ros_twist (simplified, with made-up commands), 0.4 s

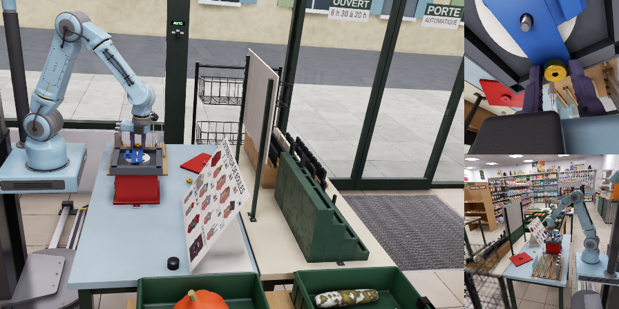R 431 -134 984, 0 0 -100, -94 33 0, 30. Base. Camera 433 -1578 1625, 22 88 -42, 98 -20 9

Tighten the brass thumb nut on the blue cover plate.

twist: {linear: {x: -0.006, y: 0.031, z: 0.000}, angular: {x: 0.00, y: 0.00, z: 2.14}}
gripper: {position: 0.030}
cmd_vel: {linear: {x: 0.000, y: 0.000}, angular: {z: 0.000}}
